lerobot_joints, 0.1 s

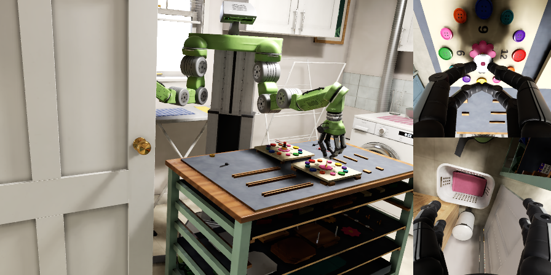R joints 20 -14 95 37 73 -163 -7, 477 -338 80, 0 0 -100, 49 87 0, 126, tips 18 -74 147, 18 74 147, -18 74 147, -18 -74 147. L joints 36 23 74 13 50 -144 64, 488 529 95, -9 9 -99, -70 -71 0, 16, tips 18 15 147, 18 -16 147, -18 -6 142, -18 6 142. Torso joints 687. Base. Camera 1946 340 522, -94 -22 -27, -25 97 6
{"right_j1.pos": 19.8, "right_j2.pos": -13.6, "right_j3.pos": 95.0, "right_j4.pos": 36.7, "right_j5.pos": 73.4, "right_j6.pos": -163.0, "right_j7.pos": -6.9, "right_grip.pos": 100, "right_thumb_x.pos": 18.4, "right_thumb_y.pos": -73.9, "right_thumb_z.pos": 146.6, "right_index_x.pos": 18.4, "right_index_y.pos": 73.7, "right_index_z.pos": 146.7, "right_middle_x.pos": -18.4, "right_middle_y.pos": 73.7, "right_middle_z.pos": 146.7, "right_ring_x.pos": -18.4, "right_ring_y.pos": -73.8, "right_ring_z.pos": 146.6, "left_j1.pos": 35.9, "left_j2.pos": 23.4, "left_j3.pos": 73.7, "left_j4.pos": 13.0, "left_j5.pos": 49.8, "left_j6.pos": -144.3, "left_j7.pos": 64.1, "left_grip.pos": 12, "left_thumb_x.pos": 18.1, "left_thumb_y.pos": 15.2, "left_thumb_z.pos": 146.8, "left_index_x.pos": 18.4, "left_index_y.pos": -16.4, "left_index_z.pos": 146.8, "left_middle_x.pos": -18.4, "left_middle_y.pos": -5.8, "left_middle_z.pos": 142.2, "left_ring_x.pos": -18.4, "left_ring_y.pos": 6.0, "left_ring_z.pos": 142.2, "t1.pos": 687.1, "forward.pos": 0.0, "left.pos": 0.0, "turn_left.pos": 0.0}

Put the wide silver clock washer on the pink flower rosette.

{"right_j1.pos": 19.8, "right_j2.pos": -13.6, "right_j3.pos": 95.0, "right_j4.pos": 36.7, "right_j5.pos": 73.4, "right_j6.pos": -163.0, "right_j7.pos": -6.9, "right_grip.pos": 100, "right_thumb_x.pos": 18.4, "right_thumb_y.pos": -73.8, "right_thumb_z.pos": 146.7, "right_index_x.pos": 18.4, "right_index_y.pos": 73.6, "right_index_z.pos": 146.7, "right_middle_x.pos": -18.4, "right_middle_y.pos": 73.6, "right_middle_z.pos": 146.7, "right_ring_x.pos": -18.4, "right_ring_y.pos": -73.7, "right_ring_z.pos": 146.6, "left_j1.pos": 35.9, "left_j2.pos": 22.8, "left_j3.pos": 72.9, "left_j4.pos": 13.9, "left_j5.pos": 49.0, "left_j6.pos": -143.2, "left_j7.pos": 63.4, "left_grip.pos": 1, "left_thumb_x.pos": 18.2, "left_thumb_y.pos": 0.5, "left_thumb_z.pos": 140.2, "left_index_x.pos": 18.4, "left_index_y.pos": 3.7, "left_index_z.pos": 137.8, "left_middle_x.pos": -18.4, "left_middle_y.pos": 2.4, "left_middle_z.pos": 138.1, "left_ring_x.pos": -18.4, "left_ring_y.pos": -2.3, "left_ring_z.pos": 138.0, "t1.pos": 687.1, "forward.pos": 0.0, "left.pos": -0.1, "turn_left.pos": 0.0}
